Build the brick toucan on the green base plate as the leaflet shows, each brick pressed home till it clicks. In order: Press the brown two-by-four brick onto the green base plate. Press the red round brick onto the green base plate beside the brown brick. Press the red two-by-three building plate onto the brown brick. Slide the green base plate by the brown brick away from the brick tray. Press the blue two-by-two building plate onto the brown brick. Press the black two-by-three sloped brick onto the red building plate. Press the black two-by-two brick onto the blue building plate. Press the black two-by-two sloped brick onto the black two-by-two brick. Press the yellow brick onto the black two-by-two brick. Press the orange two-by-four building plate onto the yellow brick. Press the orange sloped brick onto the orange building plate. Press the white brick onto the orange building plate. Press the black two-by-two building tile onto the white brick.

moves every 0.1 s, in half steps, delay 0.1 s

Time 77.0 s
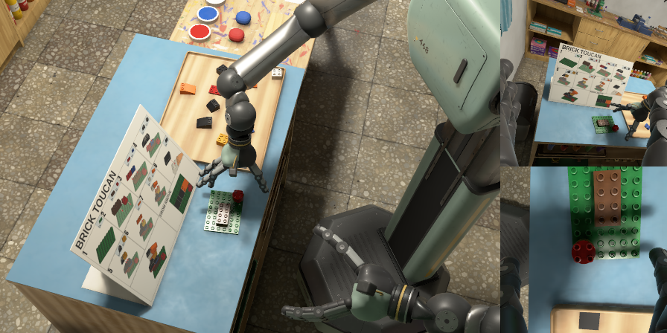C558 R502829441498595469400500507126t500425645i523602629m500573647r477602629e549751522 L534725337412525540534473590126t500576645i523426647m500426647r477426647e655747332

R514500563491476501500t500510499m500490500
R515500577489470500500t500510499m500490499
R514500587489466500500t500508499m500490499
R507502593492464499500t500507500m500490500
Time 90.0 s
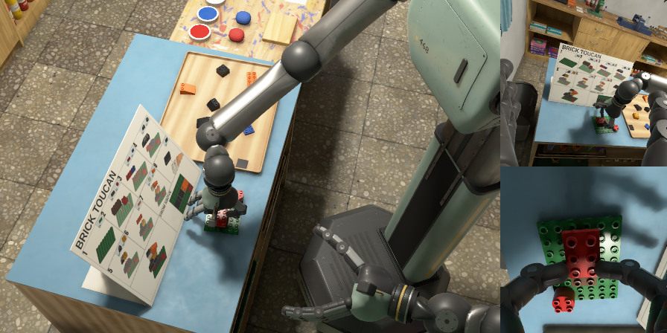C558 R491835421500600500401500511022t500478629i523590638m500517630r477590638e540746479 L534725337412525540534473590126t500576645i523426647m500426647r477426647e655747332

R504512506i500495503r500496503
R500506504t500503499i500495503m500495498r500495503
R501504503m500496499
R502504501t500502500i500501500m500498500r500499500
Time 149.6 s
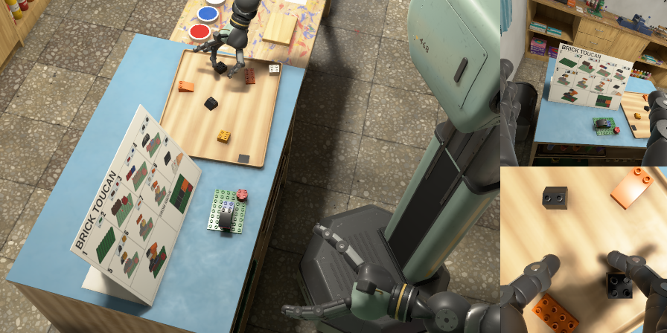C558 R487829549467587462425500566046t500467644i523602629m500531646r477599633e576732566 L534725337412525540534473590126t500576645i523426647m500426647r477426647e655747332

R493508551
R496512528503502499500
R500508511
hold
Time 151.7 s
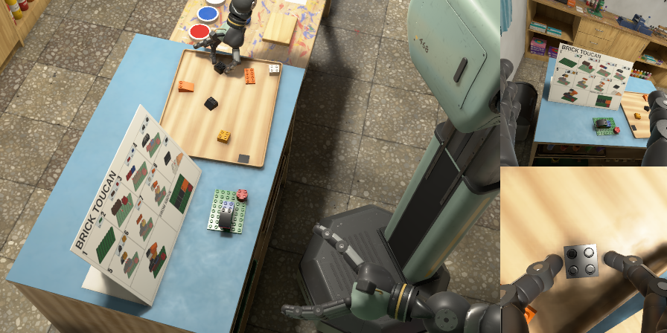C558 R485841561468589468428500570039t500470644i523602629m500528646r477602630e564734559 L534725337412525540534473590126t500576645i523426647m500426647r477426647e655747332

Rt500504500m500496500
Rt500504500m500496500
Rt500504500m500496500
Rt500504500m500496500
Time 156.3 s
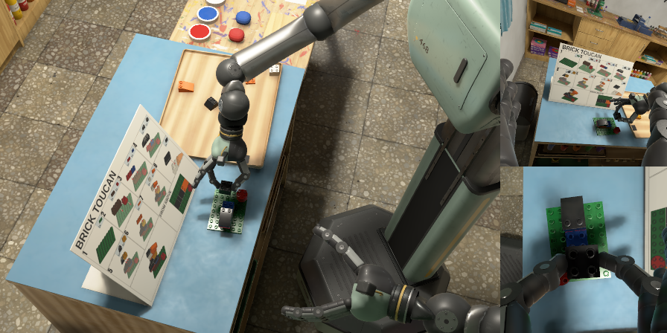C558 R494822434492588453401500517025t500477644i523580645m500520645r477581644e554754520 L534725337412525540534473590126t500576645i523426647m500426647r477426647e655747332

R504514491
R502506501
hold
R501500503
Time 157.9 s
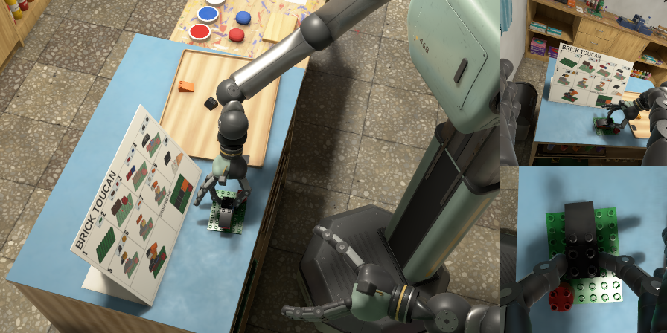C558 R495832429494589455401500514025t500477644i523580645m500520645r477581644e553756514 L534725337412525540534473590126t500576645i523426647m500426647r477426647e655747332

hold
R501500503
hold
hold
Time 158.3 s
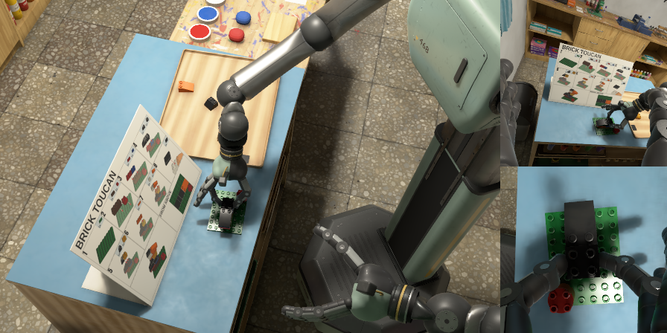C558 R495833429494589455401500514025t500477644i523580645m500520645r477581644e553756514 L534725337412525540534473590126t500576645i523426647m500426647r477426647e655747332

R502496501t500527488i500500499m500463481
Rt500528487m500461479
Rt500528487
R501498503t500528487i500498501m500460478
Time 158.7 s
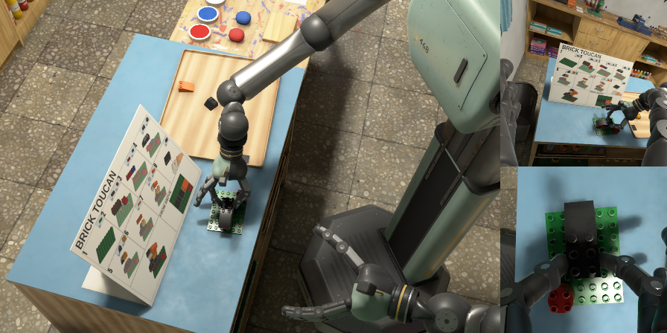C558 R495833429494589455401500514024t500478644i523580644m500520645r477581644e553756514 L534725337412525540534473590126t500576645i523426647m500426647r477426647e655747332

R501500503
R501504503
R502510501
R502514501
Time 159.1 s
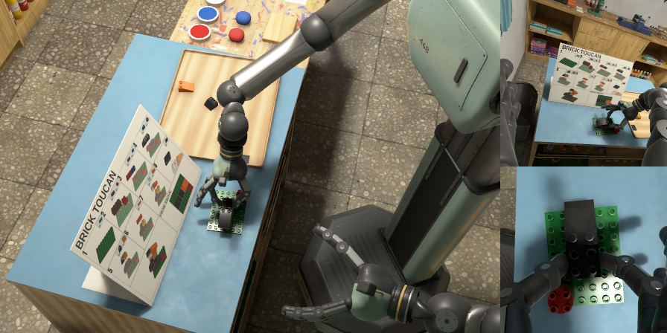C558 R495833429494589455401500514024t500478644i523578645m500520645r477581644e553756514 L534725337412525540534473590126t500576645i523426647m500426647r477426647e655747332

R501518503
R501522503
R501520503
R501518503
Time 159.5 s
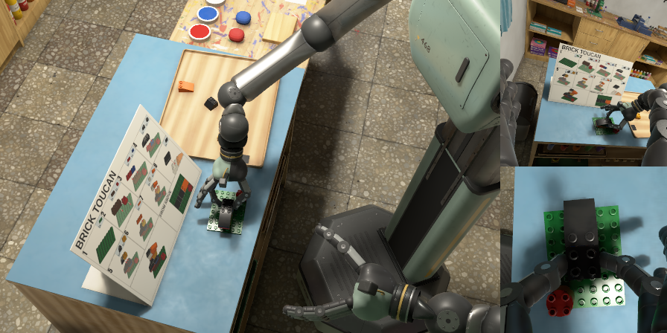C558 R495834429493589454401499514024t500478643i523578645m500520645r477581644e553756513 L535725337412525540534473590126t500576645i523426647m500426647r477426647e655747332

R501508503
R501498503
R501498503
hold
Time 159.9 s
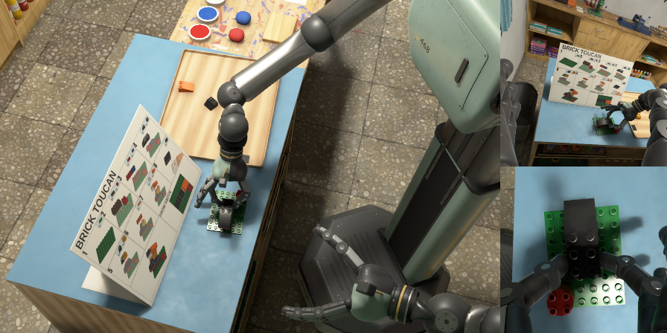C558 R495834429494589455401500514024t500478643i523578645m500520645r477581644e553756513 L534726337412525540534473590126t500576645i523426647m500426647r477426647e655747332

hold
Rt500521492m500468485
Rt500507498m500488497
Rt500499500m500499500
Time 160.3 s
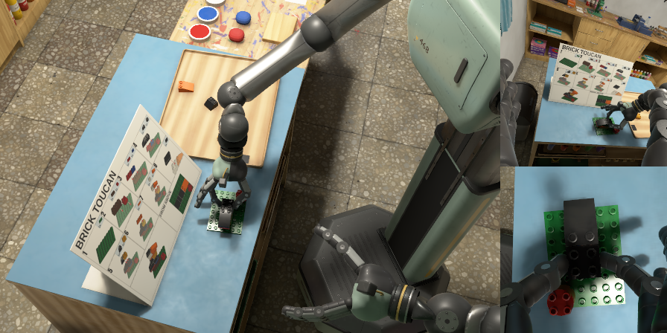C558 R495834429493589455401500514026t500477644i523578645m500521646r477581644e553756514 L534725337412525540534473590126t500576645i523426647m500426647r477426647e655747332

Rm500501500
hold
R502498501t500500499
Rt500498500m500502500
Rt500492500i500508496m500507500r500507496
Rt500490501i500515491m500509500r500513492
Rt500493501i500519488m500506500r500517489
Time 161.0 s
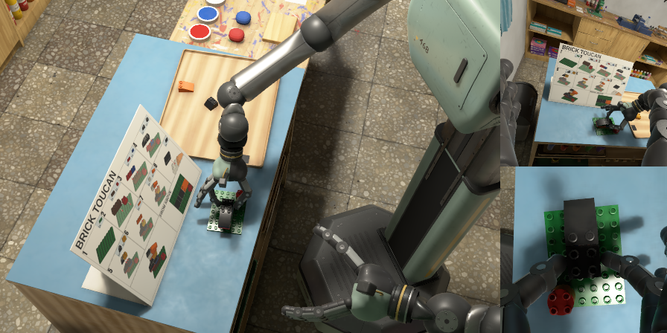C558 R495834429494589455401500514036t500472644i523581644m500526646r477583643e553756514 L534725337412525540534473590126t500576645i523426647m500426647r477426647e655747332

Rt500497501i500515490
Ri500511492r500510492
Ri500507495r500506495
hold
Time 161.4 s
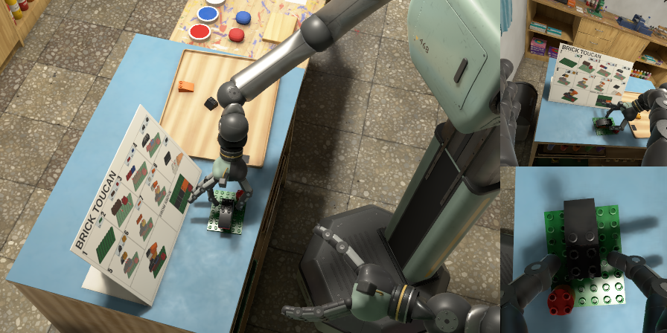C558 R495834429494589455401500514045t500468645i523599632m500531646r477599632e553756514 L534725337412525540534473590126t500576645i523426647m500426647r477426647e655747332

Ri500502498r500502498
R501498503r500501499
R501496503
R501492503
R501486503
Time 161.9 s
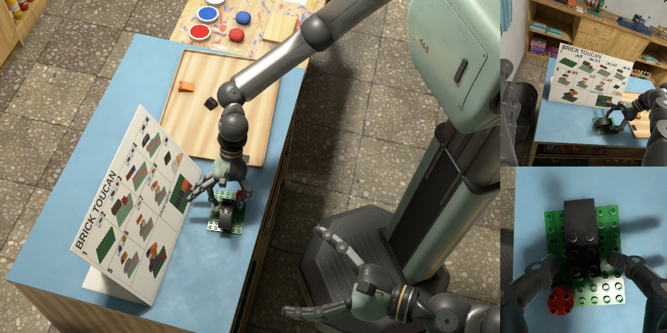C558 R495834429494589455401500514045t500468645i523602629m500531646r477602629e553756514 L534725337412525540534473590126t500576645i523426647m500426647r477426647e655747332

R501478503
R503472508
R509468527497502501500
R518468552496506500500
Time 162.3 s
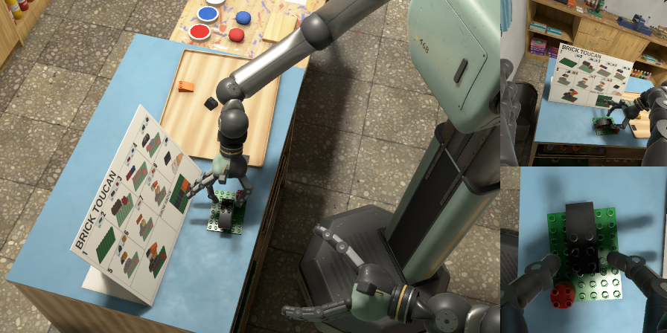C558 R495830430493589455401500514045t500468645i523602629m500531646r477603629e553755515 L534725337412525540534473590126t500576645i523426647m500426647r477426647e655747332

R525482580491514501500
R528496599487520501500
R521502607486520503500e568484595
R508504608488520504500e560476588
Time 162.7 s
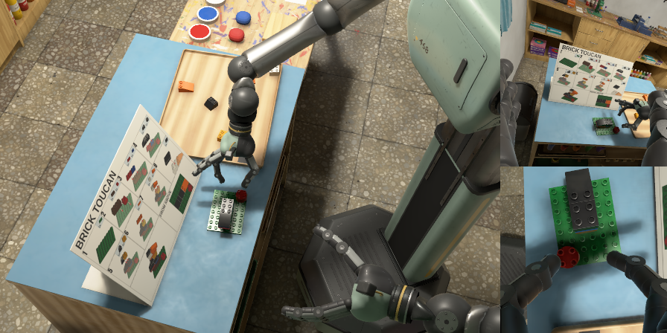C558 R499826442489587451402500521045t500468645i523602629m500531646r477603629e564755531 L534725337412525541534473590126t500576645i523426647m500426647r477426647e655747332

R492506610488522504500
R480506606488522504500
R473504603490522505500
R469504602492522505500
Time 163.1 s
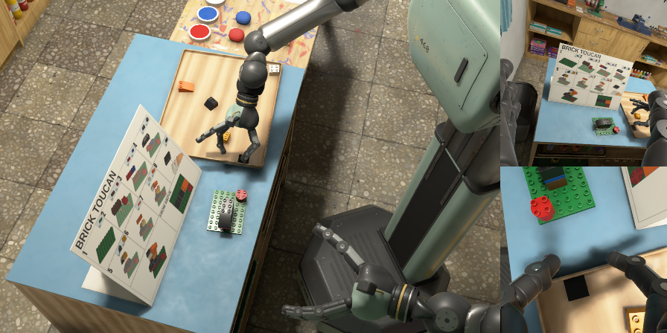C558 R498827468478581446408500538045t500468645i523602629m500531646r477603629e575750547 L534725337412525540534473590126t500576645i523426647m500426647r477426647e655747332

R469504604494522504500
R471504602494522504500
R470504604494522504500
R472504601494522504500
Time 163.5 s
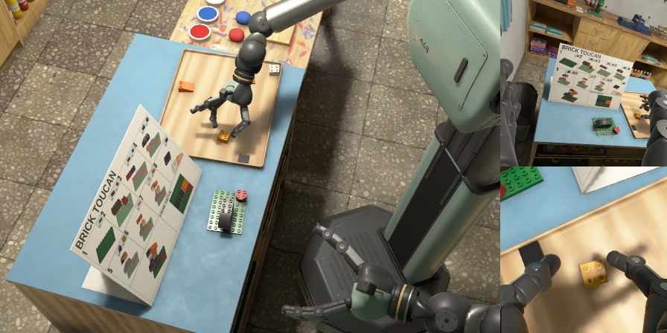C558 R490827491466577446415500553045t500468645i523602629m500531646r477603629e581746554 L534725337412525540534473590126t500576645i523426647m500426647r477426647e655747332

R469502602497522503500
R471504598499522502500
R473504586499520502500
R480508569499516502500
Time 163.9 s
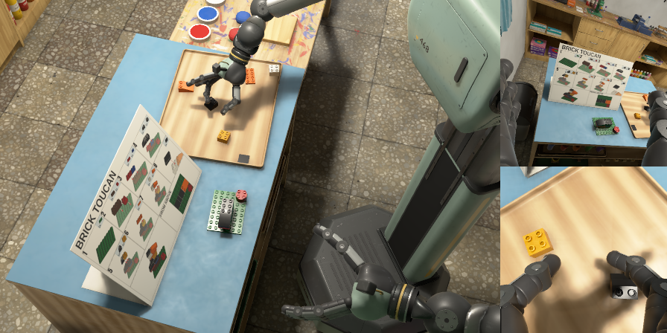C558 R483828513456575450425500566045t500468645i523602629m500531646r477603629e582743558 L534725337412525540534473590126t500576645i523426647m500426647r477426647e655747332

R486510548499510502500
R493512529
R498508512
R501502503
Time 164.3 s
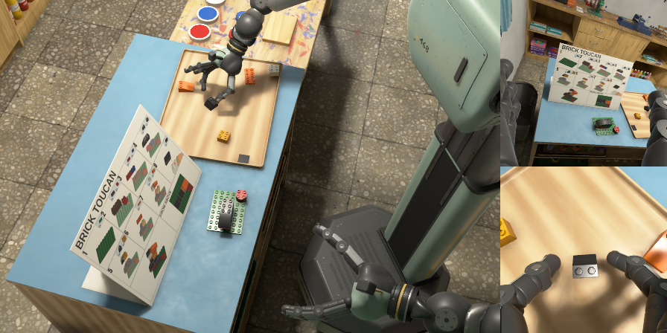C558 R480831524452574453430500572045t500468645i523602629m500531646r477603629e581742558 L534725337412525540534473590126t500576645i523426647m500426647r477426647e655747332

hold
hold
hold
hold
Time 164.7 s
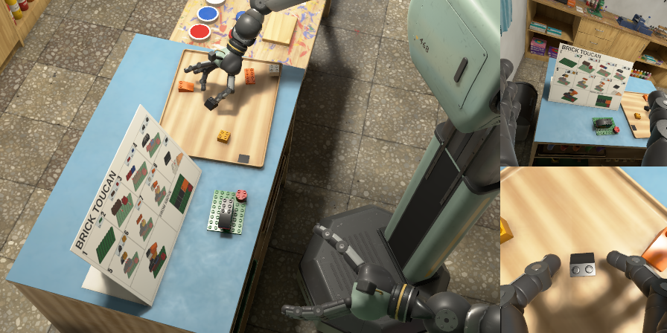C558 R479831524452574453430500572045t500468645i523602629m500531646r477603629e581742558 L534725337412525540534473590126t500576645i523426647m500426647r477426647e655747332

R501512498
R501526496
R501534496
R501532498
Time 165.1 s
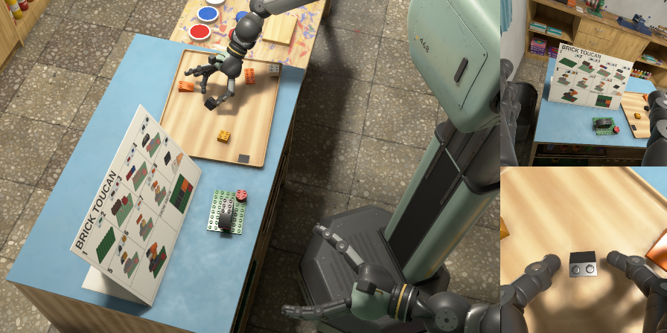C558 R479835524452574453430500572045t500468645i523602629m500531646r477603629e580744556 L534725337412525540534473590126t500576645i523426647m500426647r477426647e655747332

R502524501500498500500
R502516501
hold
hold
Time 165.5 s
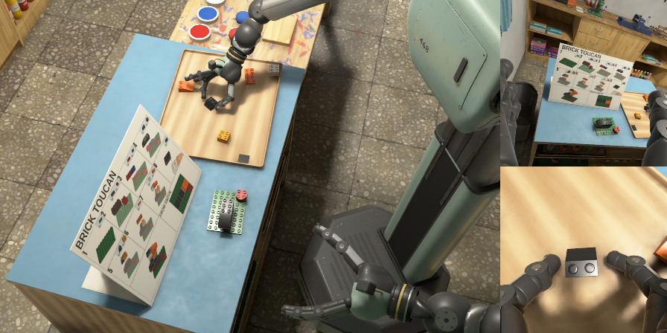C558 R479840524452574452430500571045t500468645i523602629m500531646r477603629e577745553 L534725337412525540534473590126t500576645i523426647m500426647r477426647e655747332

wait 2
Rt500503500m500497500
Rt500505500m500496500
hold
Rt500505500m500496500
